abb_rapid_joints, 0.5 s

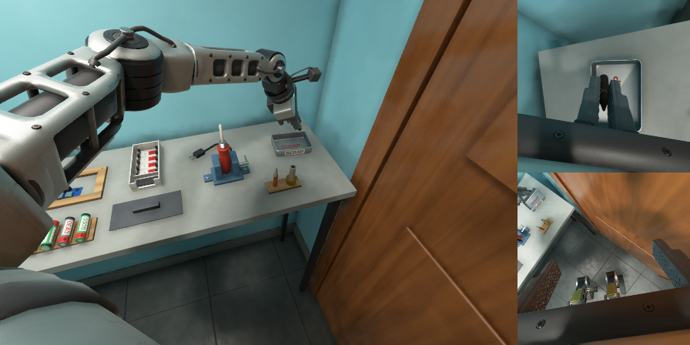R joints 11 140 56 104 -38 98 -129, 253 -190 554, 50 0 -87, 0 -100 0, 110. L joints 88 25 -108 49 -72 45 128, 679 183 84, 42 -27 -87, -88 -36 -31, 11. Torso joints 421. Base. Head 25 46. Camera 113 34 475, 63 30 -72, 43 -90 0
T_ROB_R: MoveAbsJ [11.3,139.8,55.8,103.6,-37.9,98.3,-129.2], vmax, fine, tool0;
T_ROB_R: g_MoveTo 110.0;
T_ROB_L: MoveAbsJ [88.0,24.9,-108.3,49.3,-71.9,44.8,128.1], vmax, fine, tool0;
T_ROB_L: g_MoveTo 10.6;
Set_torso [421.2];
Set_base [0.0,0.0,0.0];
Set_head [25.4,45.9];

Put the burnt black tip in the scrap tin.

T_ROB_L: MoveAbsJ [84.7,24.2,-108.1,47.2,-71.9,42.6,126.4], vmax, fine, tool0;
T_ROB_L: g_MoveTo 0.0;
Set_base [-0.1,0.0,0.0];
